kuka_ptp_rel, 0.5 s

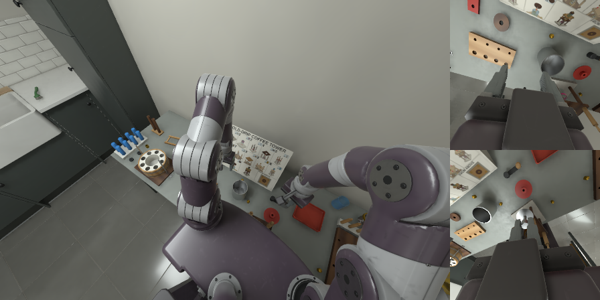R joints -31 25 3 132 0 21 44, 319 -35 323, -1 0 -100, -23 -97 0, 14. L joints 24 19 38 114 -1 9 -9, 322 303 246, 0 1 -100, 26 -97 -1, 70. Torso joints 879. Base. Head 39 54. Camera 5 42 965, 45 37 -82, 63 -78 0

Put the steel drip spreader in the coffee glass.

R: PTP_REL {A1 0.59, A2 0.51, A3 -0.07, A4 -0.59, A5 0.39, A6 0.29, A7 -0.95}
R: GRIP(0.0)
L: PTP_REL {A1 -0.51, A2 0.47, A3 -0.19, A4 -0.61, A5 -0.78, A6 0.48, A7 1.28}
SET_base({forward -59.0, left 79.5, turn_left -14.68})
